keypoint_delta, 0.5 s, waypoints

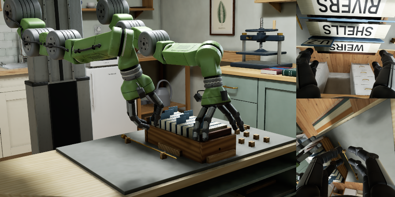R -4 284 1123, 29 94 20, -93 32 -18, 13, tips 18 -15 147, 18 14 146, -18 15 147, -18 -15 146. L 220 349 1199, 11 98 -18, 81 1 58, 126, tips 18 89 138, 18 -86 140, -18 -81 142, -18 81 142. Base. Camera 446, -1 19 98, 100 3 0

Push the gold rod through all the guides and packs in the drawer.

R500500500500499500500499500t500500500i500501500m500500500r500500500 L500452500t500498501i500500500m500496498r500504498 B500501500
